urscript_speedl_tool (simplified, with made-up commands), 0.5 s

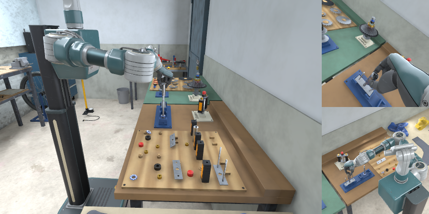R 19 292 1020, -7 98 19, 93 0 36, 6, tips 14 32 125, 15 60 126, 7 45 63, -11 43 56, -22 42 51. Base. Camera 440, 0 38 92, 100 -1 0

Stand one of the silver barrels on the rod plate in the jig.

speedl(in_tool([-0.020, 0.000, 0.092, 0.00, 0.00, 0.00]), a=5)
rq_move(255)
set_thumb([0.000, 0.000, 0.000])
set_index([0.000, 0.000, 0.000])
set_middle([0.000, 0.000, 0.000])
set_ring([0.000, 0.000, 0.000])
set_little([0.000, 0.000, 0.000])
set_base([0.000, 0.000, 0.000])
